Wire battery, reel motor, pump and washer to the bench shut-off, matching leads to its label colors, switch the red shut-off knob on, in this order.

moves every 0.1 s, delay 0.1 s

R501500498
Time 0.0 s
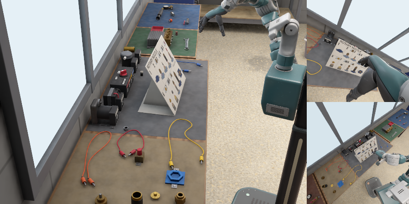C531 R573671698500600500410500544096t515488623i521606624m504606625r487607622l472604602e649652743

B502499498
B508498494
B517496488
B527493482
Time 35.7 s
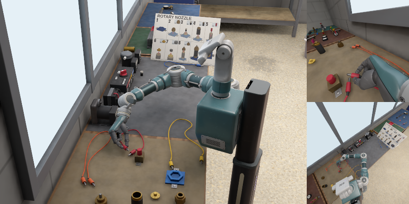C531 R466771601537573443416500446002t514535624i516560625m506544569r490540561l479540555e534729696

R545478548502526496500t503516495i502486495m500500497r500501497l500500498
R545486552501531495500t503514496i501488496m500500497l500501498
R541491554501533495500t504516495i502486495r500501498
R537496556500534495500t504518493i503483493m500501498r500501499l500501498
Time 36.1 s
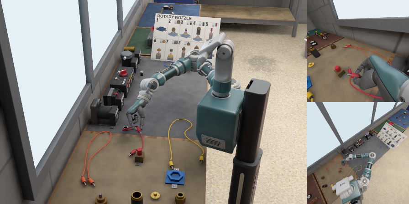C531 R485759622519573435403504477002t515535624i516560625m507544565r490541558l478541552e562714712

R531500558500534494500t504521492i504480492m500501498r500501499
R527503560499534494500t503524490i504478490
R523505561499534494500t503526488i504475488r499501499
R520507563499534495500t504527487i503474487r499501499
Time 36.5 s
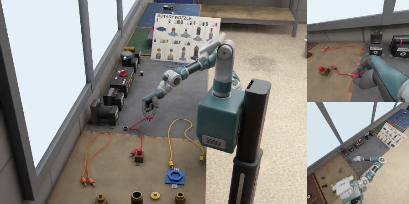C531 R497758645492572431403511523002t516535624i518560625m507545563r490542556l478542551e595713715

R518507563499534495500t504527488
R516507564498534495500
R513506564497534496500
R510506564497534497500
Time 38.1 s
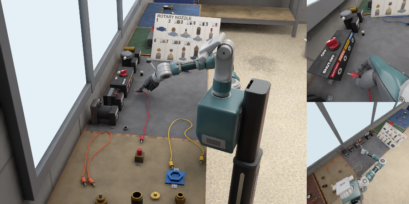C531 R481771731430570486513531594002t516536624i516559625m507545562r489543556l478542551e594718715

Rt502512496i502489496
hold
hold
Rt501512496
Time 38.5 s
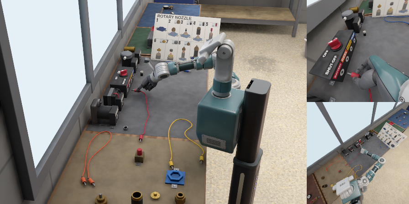C531 R479771732429570487513531594002t517535624i516560625m507545562r490543556l478542551e592718715

hold
hold
R500499498
hold
hold
Rt500512496
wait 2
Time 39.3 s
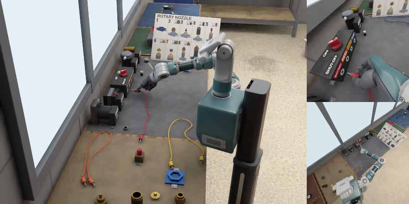C531 R479771732429570487513531594002t517535624i516560625m507545562r490543556l478542551e592718715

R495500501500496501500
R489500503500493502500
R488500503
R491499502
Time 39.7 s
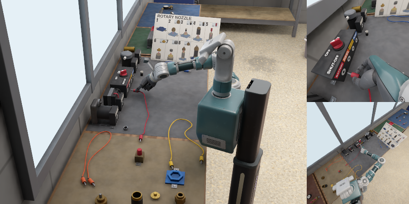C531 R477771732429569483508531595002t517535624i516560625m507545563r490543556l478542551e591718715

R493499500
R493498499
R493498499
R494497499t499512496
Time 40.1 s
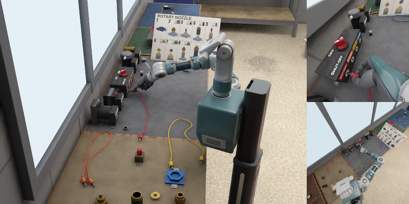C531 R474771733429568482506531595002t517535624i516560625m507545562r490543556l478542551e588718715

R496498499
Rt500515495i502485495
R498499498t502517494i503482494
Rt503520492i504480492
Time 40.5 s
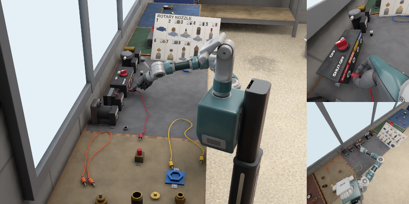C531 R473771733429569482507531595002t515535624i516560625m507545562r490543556l478542551e587718715

Rt503523491i504477490
R498498498t505534483i507467482
R495497497t504535482i504465480
R493497496500500501500t505536481i503464479
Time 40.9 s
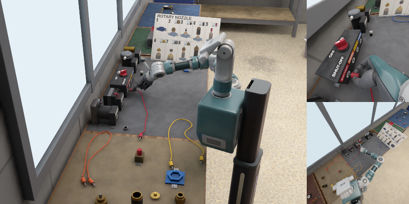C531 R473771734429569483507531595001t516536624i521559625m507545562r490543556l478542551e587718715

R493498497
R492498497500500500500t508536481
R491498497t509536481
R490499497501500500500
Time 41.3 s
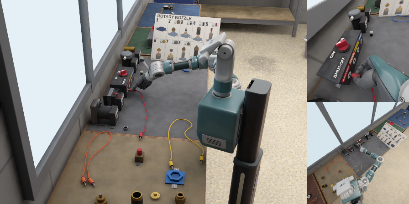C531 R472771734429569483508532595000t512537623i516559625m507545562r490543556l478542551e585718715

R488499497501500501500
R487499497500501501500
R489499497
R489498497t507536480
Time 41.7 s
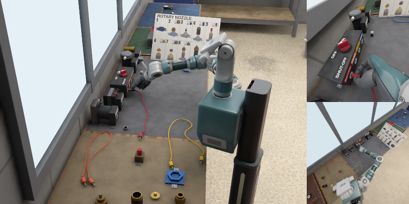C531 R470770734430569484509531595001t513536624i516559625m507545562r490543556l478542551e583718715

hold
hold
hold
R488498495501500501500
R486497494501501500500
